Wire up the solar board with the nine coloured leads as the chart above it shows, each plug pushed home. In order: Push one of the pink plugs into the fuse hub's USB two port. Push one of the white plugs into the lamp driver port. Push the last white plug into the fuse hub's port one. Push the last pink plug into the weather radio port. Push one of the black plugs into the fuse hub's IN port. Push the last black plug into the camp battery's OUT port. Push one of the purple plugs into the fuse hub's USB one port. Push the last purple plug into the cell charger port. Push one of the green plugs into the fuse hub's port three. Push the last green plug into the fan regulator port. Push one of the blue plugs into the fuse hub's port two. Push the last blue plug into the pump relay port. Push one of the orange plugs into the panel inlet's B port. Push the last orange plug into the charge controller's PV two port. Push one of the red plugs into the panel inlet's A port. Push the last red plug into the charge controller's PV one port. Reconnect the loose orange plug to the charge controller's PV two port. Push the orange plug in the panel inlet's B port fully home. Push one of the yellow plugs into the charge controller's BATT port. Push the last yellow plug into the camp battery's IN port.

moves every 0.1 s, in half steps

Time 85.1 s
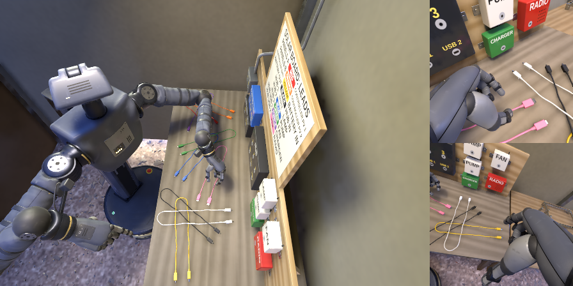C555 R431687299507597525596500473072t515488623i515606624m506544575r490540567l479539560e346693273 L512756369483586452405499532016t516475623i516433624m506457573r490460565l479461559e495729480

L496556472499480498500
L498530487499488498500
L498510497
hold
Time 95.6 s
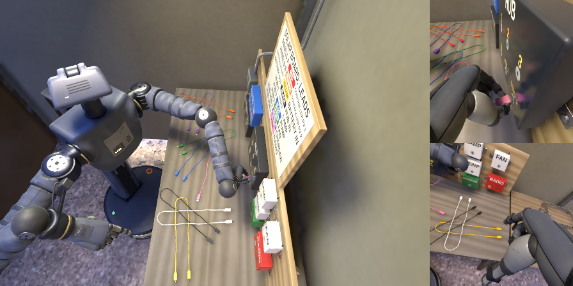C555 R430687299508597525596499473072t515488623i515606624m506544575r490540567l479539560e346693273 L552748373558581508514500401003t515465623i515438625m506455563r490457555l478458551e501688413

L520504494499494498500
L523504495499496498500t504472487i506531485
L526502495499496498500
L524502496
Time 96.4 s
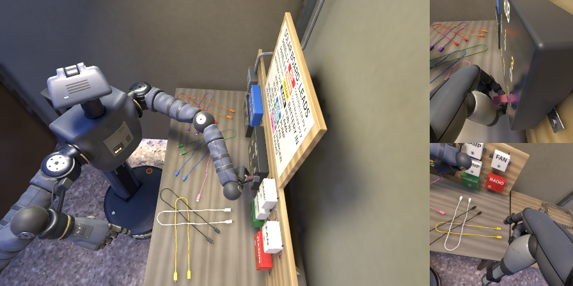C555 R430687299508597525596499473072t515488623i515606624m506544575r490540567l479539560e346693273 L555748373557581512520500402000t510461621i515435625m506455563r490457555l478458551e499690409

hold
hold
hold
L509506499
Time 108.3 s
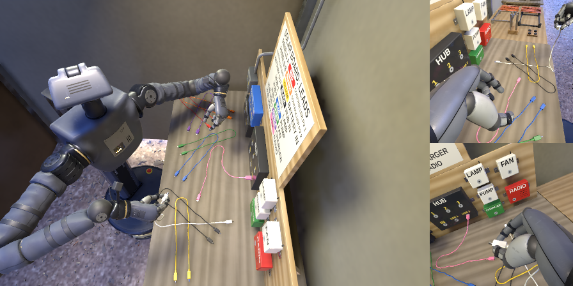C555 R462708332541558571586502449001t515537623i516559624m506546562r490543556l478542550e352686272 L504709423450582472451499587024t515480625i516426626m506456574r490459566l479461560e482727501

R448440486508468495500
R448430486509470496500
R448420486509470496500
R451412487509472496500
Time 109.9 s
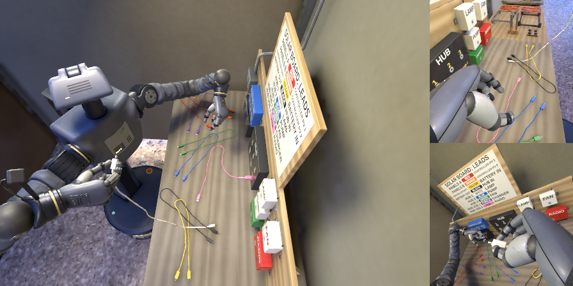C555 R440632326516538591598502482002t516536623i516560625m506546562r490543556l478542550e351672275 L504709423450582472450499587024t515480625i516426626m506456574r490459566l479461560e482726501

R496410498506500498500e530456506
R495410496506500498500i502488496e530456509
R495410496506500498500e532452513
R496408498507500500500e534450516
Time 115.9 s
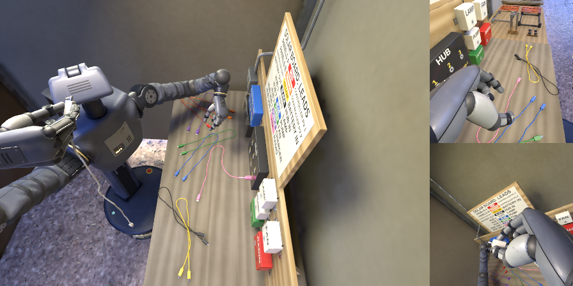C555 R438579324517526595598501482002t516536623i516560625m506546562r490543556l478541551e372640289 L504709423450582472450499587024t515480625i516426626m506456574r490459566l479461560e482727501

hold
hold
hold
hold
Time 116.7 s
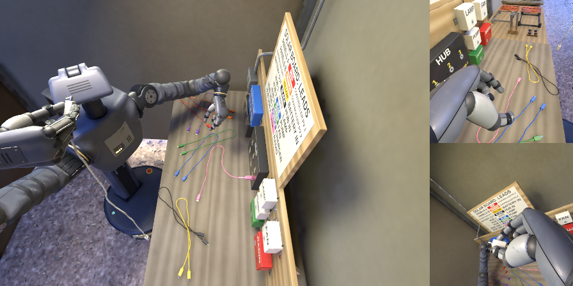C555 R438579324517526595598501482002t516536623i516560625m506546562r490543556l478541551e372640289 L504709423450582472450499587024t515480625i516426626m506456574r490459566l479461560e482727501

hold
hold
hold
hold
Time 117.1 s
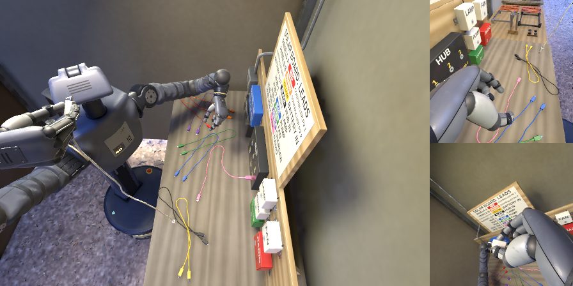C555 R438579324517526595598501482002t516536623i516560625m506546562r490543556l478541551e372640289 L504709423450582472450499587024t515480625i516426626m506456574r490459566l479461560e482727501

hold
hold
hold
hold
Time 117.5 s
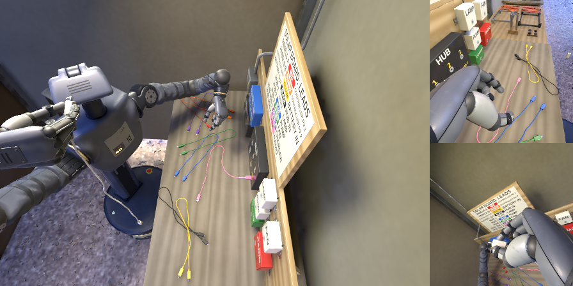C555 R438579324517526595598501482002t516536623i516560625m506546562r490543556l478541551e372640289 L504709423450582472450499587024t515480625i516426626m506456574r490459566l479461560e482727501

hold
hold
hold
hold
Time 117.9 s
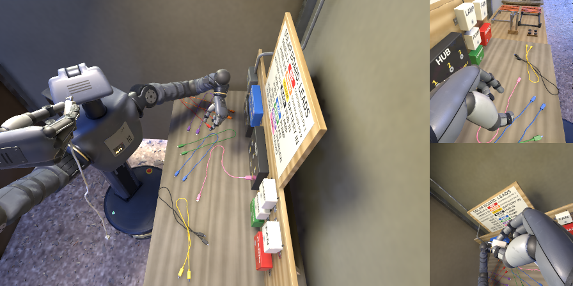C555 R438579324517526595598501482002t516536623i516560625m506546562r490543556l478541551e372640289 L504709423450582472450499587024t515480625i516426626m506456574r490459566l479461560e482727501

hold
hold
hold
hold
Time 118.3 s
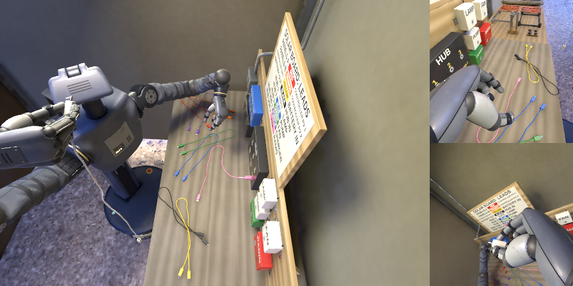C555 R438579324517526595598501482002t516536623i516560625m506546562r490543556l478541551e372640289 L504709423450582472450499587024t515480625i516426626m506456574r490459566l479461560e482727501

hold
hold
hold
hold
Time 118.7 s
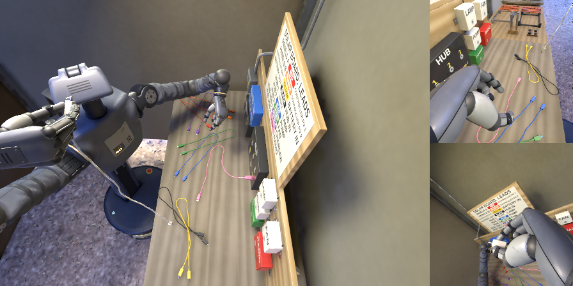C555 R438579324517526595598501482002t516536623i516560625m506546562r490543556l478541551e372640289 L504709423450582472450499587024t515480625i516426626m506456574r490459566l479461560e482727501

hold
hold
hold
hold
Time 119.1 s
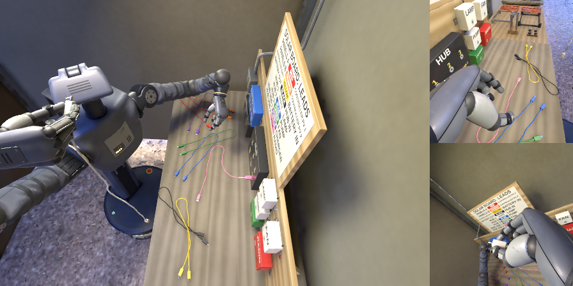C555 R438579324517526595598501482002t516536623i516560625m506546562r490543556l478541551e372640289 L504709423450582472450499587024t515480625i516426626m506456574r490459566l479461560e482727501

hold
hold
hold
hold
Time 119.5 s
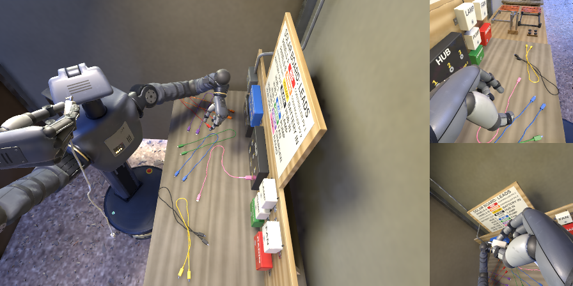C555 R438579324517526595598501482002t516536623i516560625m506546562r490543556l478541551e372640289 L504709423450582472450499587024t515480625i516426626m506456574r490459566l479461560e482727501

hold
hold
hold
hold
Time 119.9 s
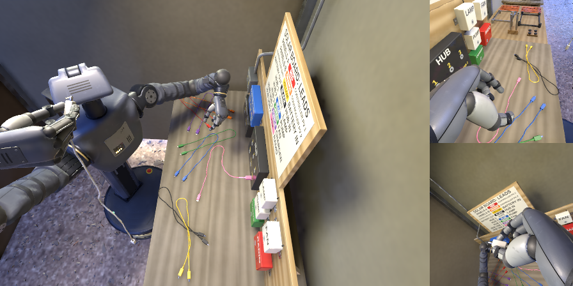C555 R438579324517526595598501482002t516536623i516560625m506546562r490543556l478541551e372640289 L504709423450582472450499587024t515480625i516426626m506456574r490459566l479461560e482727501

hold
hold
hold
hold
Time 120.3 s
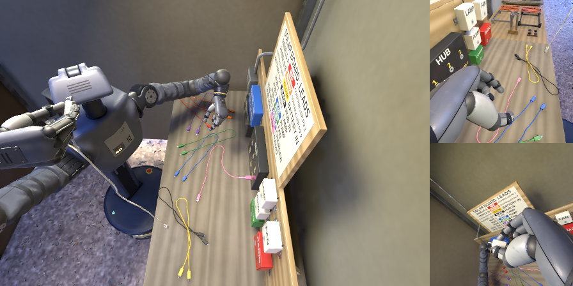C555 R438579324517526595598501482002t516536623i516560625m506546562r490543556l478541551e372640289 L504709423450582472450499587024t515480625i516426626m506456574r490459566l479461560e482727501

hold
hold
hold
hold
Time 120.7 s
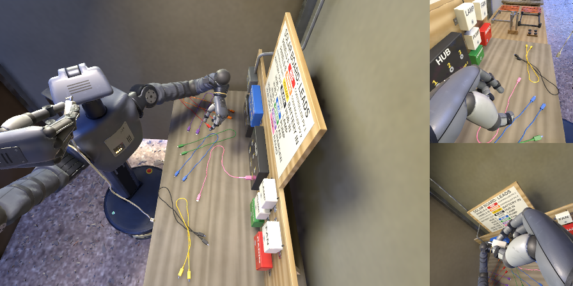C555 R438579324517526595598501482002t516536623i516560625m506546562r490543556l478541551e372640289 L504709423450582472450499587024t515480625i516426626m506456574r490459566l479461560e482727501

hold
Rt502512496i502489496
hold
hold
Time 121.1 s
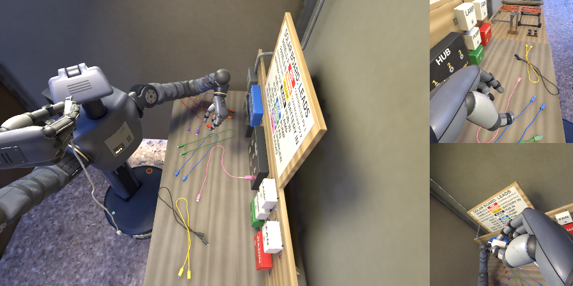C555 R438579324517526595598501482002t516536623i516560625m506546562r490543556l478541551e372640289 L504709423450582472450499587024t515480625i516426626m506456574r490459566l479461560e482727501

hold
hold
hold
hold
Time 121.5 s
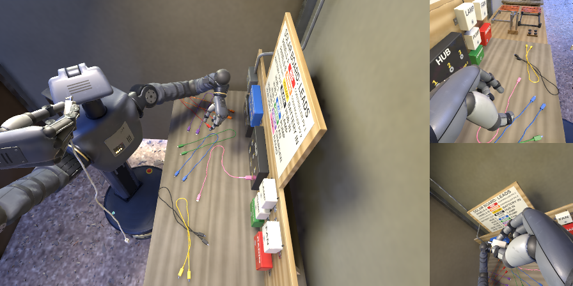C555 R438579324517526595598501482002t516536623i516560625m506546562r490543556l478541551e372640289 L504709423450582472450499587024t515480625i516426626m506456574r490459566l479461560e482727501

hold
B500500507
B500500521
R501500502 B500500538
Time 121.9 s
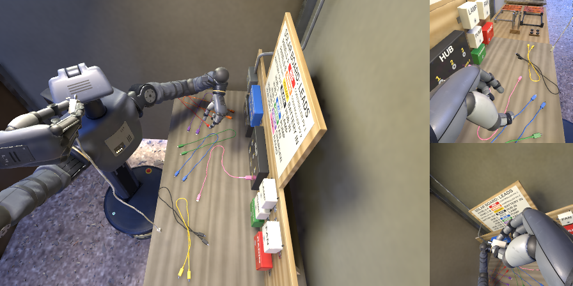C555 R441579326513526596599501486002t516536623i516560625m506546562r490543556l478541551e375640289 L503709427451582470447499585024t515480625i516426626m506456574r490459566l479461560e480726504

L501500504 B500500553
R504500507 B500500563
B500500567
B500500564
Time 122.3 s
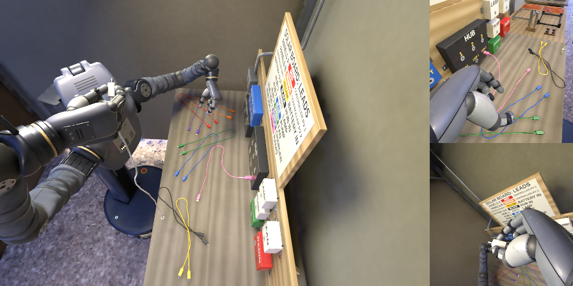C555 R456579339495526596600501505002t516536623i516560625m506546562r490543556l478541551e396640289 L498709449457582462432499574024t515480625i516426626m506456574r490459566l479461560e462726519

B500500557
B500500544
R498500497 B500500527
hold
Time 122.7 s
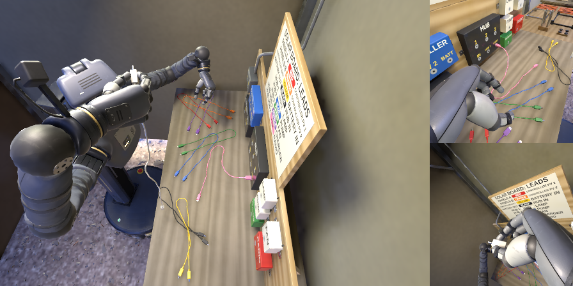C555 R463579348484526595599501516002t516536623i516560625m506546562r490543556l478541551e413640292 L492709462462582457424499565024t515480625i516426626m506456574r490459566l479461560e446727529

L499500496
R497500495
hold
hold
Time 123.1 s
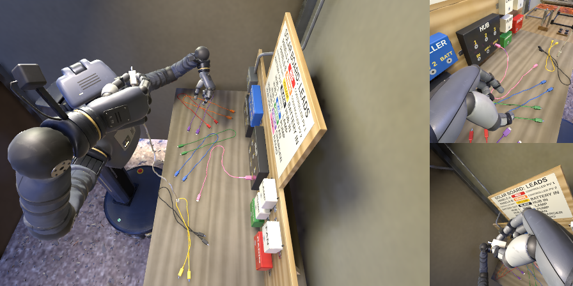C555 R463579347485526595599501516002t516536623i516560625m506546562r490543556l478541551e413640292 L492709461462582457425499566024t515480625i516426626m506456574r490459566l479461560e446727529

hold
hold
L500498500
hold
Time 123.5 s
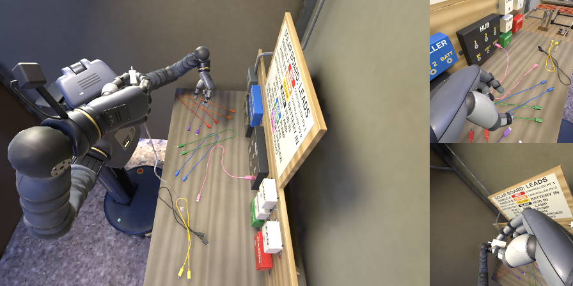C555 R463579347485526595599501516002t516536623i516560625m506546562r490543556l478541551e412640292 L493709461462582457425499566024t515480625i516426626m506456574r490459566l479461560e446726529

hold
hold
hold
hold
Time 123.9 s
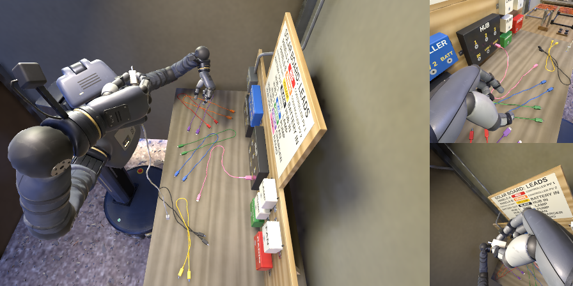C555 R463579347485526595599501516002t516536623i516560625m506546562r490543556l478541551e412640292 L493709462462582457425499566024t515480625i516426626m506456574r490459566l479461560e446726529

hold
hold
hold
hold
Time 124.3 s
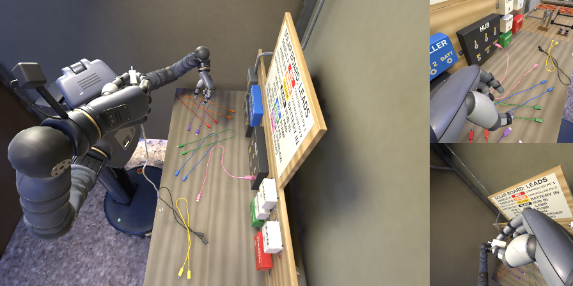C555 R463579347485526595599501516002t516536623i516560625m506546562r490543556l478541551e412640292 L493709461462582457425499566024t515480625i516426626m506456574r490459566l479461560e446726529

R519504521
R538508544503500501500
R554514565503502501500
R562516574503502501500
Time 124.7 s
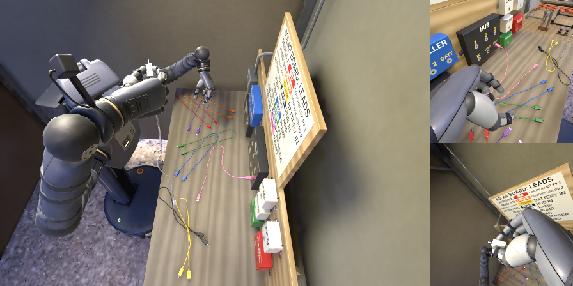C555 R471581357485525596599501515002t516536623i516560625m506546562r490543556l478541551e416640293 L493709461462582457425499566024t515480625i516426626m506456574r490459566l479461560e446726529

R565516577503502501500
R565516577504502499500e534492526
R564514576504502499500e534490530
R564514576t502515494i502486495e537490535
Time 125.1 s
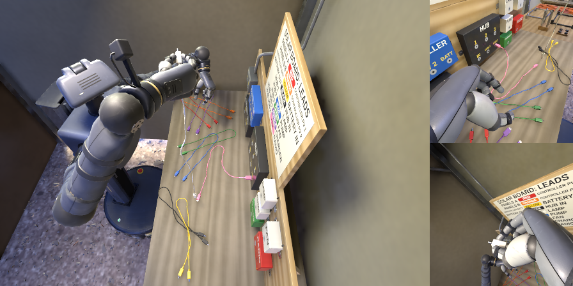C555 R485584373486523596599501514002t516536623i516560625m506546562r490543556l478541551e424639299 L493709461462582457425499566024t515480625i516426626m506456574r490459566l479461560e446726529

R566516576503502501500t502513495i502488496
R566516576504502499500t502512496i502489496
R565514574504502499500t502513496i502487496
R564516576503504501500t502516494i502484494
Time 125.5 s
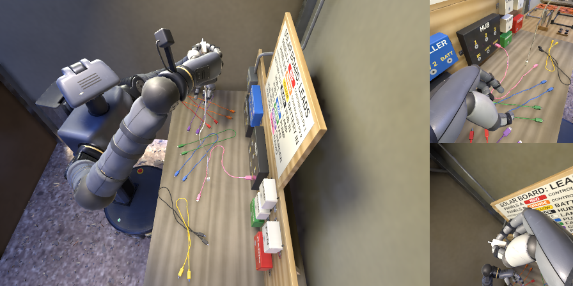C555 R498587388487521597599501514001t517537623i516560625m506546562r490543556l478541551e434637309 L493709461462582457425499566024t515480625i516426626m506456574r490459566l479461560e446726529

R564516576504504502500t502519492i503481492
R560518573504504499500t503522491i504478491
R544536560502512499500t502520492i503479492e511496521
R523558540497522499500t502521491i500477490
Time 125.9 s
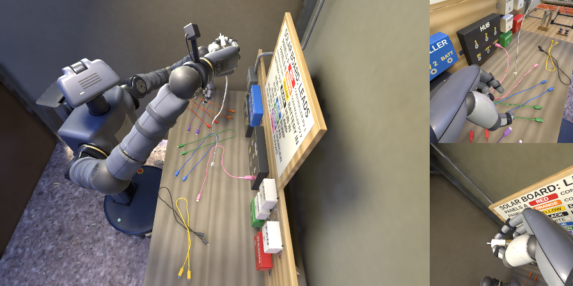C555 R511594405493520598600501507000t515537623i518560625m506546562r490543556l478541551e441637318 L493709462462582457425499566024t515480625i516426626m506456574r490459566l479461560e446726529

R484572501494530499500t504524489i500475488
R453578471493534500500t505527487i500472486
R440582456491536501500t509526487i497473485
R439584458488536503500i502473486
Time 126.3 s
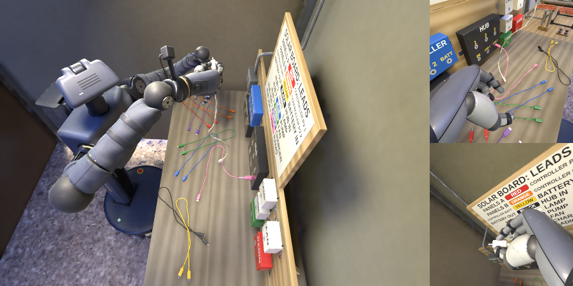C555 R503611399517525595598501482000t514537623i516559625m506546562r490543556l478541551e423633306 L492709461462582457425499566024t515480625i516426626m506456574r490459566l479461560e446726529

R443586463488536503500t510528487i504474487e380470478
R445586464489536505500e401484481
R451588461487536506500e428498480
R459590452487538506500t501527487e456510476
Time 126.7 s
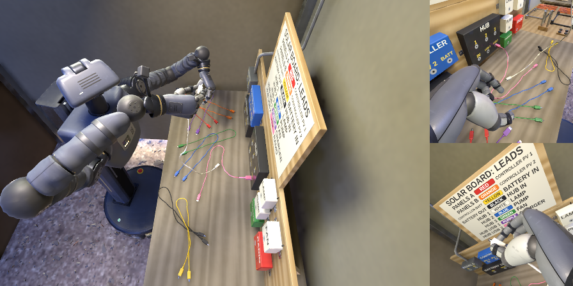C555 R493630390541534585590501457000t521538623i516559625m506546562r490543556l478541551e401629300 L492709462462582457425499566024t515480625i516426626m506456574r490459566l479461560e446726529

R475594447487542509500e488520474
R493594445485546510500e521524477
R516594440484548513500e552524485
R535592437485548514500t498527487e574524492
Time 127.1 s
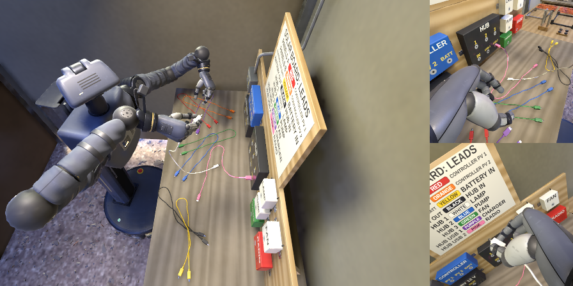C555 R494651377563545563571501429000t521537623i516559625m506546562r490543556l478541551e404634295 L492709462462582457425499566024t515480625i516426626m506456574r490459566l479461560e446726529

R550592434485548517500e584524505
R559590433486548519500e576510522
R565588434489548519500
R565588434490550521500
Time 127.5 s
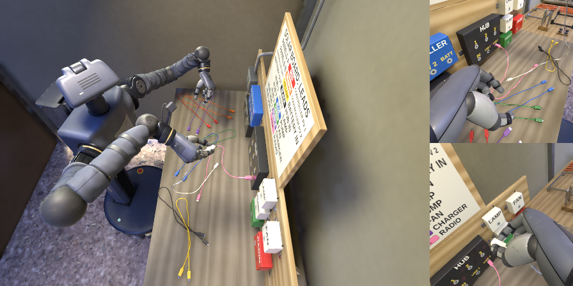C555 R506670361573558535542501409000t520538623i516560625m506546562r490543556l478541551e419636298 L493709461462582457425499566024t515480625i516426626m506456574r490459566l479461560e446726529

R565590434493550522500
R566588433493548522500t498526487i505473486
R568588432495546522500e573516546
R568586436497544521500
